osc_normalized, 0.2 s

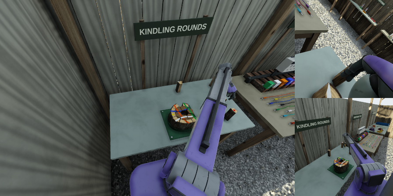R 509 -594 164, 0 0 -100, -93 -37 0, 60, tips 15 10 122, 24 86 123, 6 85 123, -9 31 78, -18 32 70. Base. Head -12 50. Camera 31 153 875, 63 -13 -77, -21 -98 0

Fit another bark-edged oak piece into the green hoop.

[-0.001, 0.002, -0.019, 0.000, 0.000, 0.000, -0.30, 0.000, 0.000, 0.000, 0.000, 0.000, 0.000, 0.000, 0.000, 0.000, 0.000, 0.000, 0.000, 0.000, 0.000, 0.000, 0.000, 0.000, 0.000, 0.000, 0.000]
